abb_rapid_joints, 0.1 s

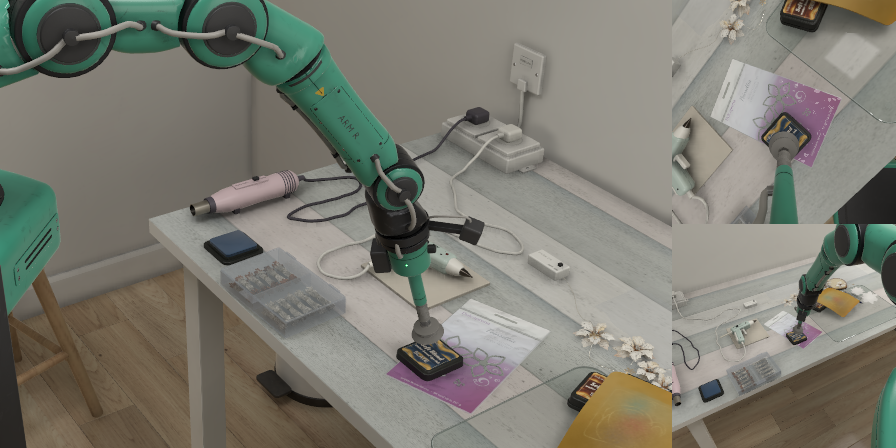R joints 56 63 20 60 6 20 -152, 404 -489 813, 19 -22 -96, -98 -3 -19, 40. Torso joints 808. Camera -827 -543 1702, 85 13 -51, 17 -99 3
MoveAbsJ [55.9,62.8,20.4,59.8,6.4,20.3,-151.8], vmax, fine, tool0;
g_MoveTo 40.0;
Set_torso [808.0];

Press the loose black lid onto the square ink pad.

MoveAbsJ [56.7,72.8,15.1,49.7,7.8,30.6,-153.5], vmax, fine, tool0;
